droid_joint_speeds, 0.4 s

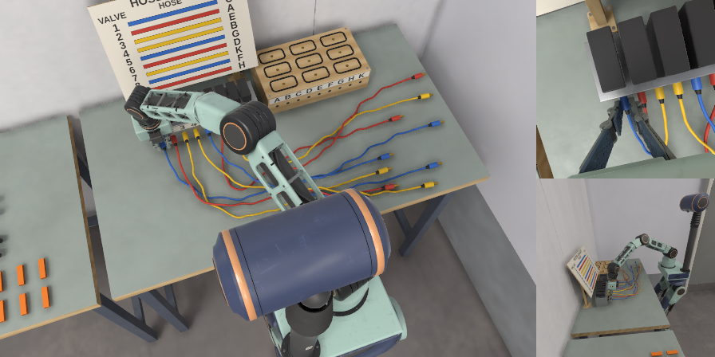R joints -17 58 26 64 -33 56 48, 628 319 55, 18 0 -98, 0 -100 0, 14. Torso joints 382. Base. Camera -208 216 1295, 44 -12 -89, -32 -95 -3

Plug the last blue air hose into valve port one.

[0.00, -0.01, -0.01, 0.02, 0.01, -0.01, 0.00, 1.00, 0.000, 0.000, 0.000, 0.000]
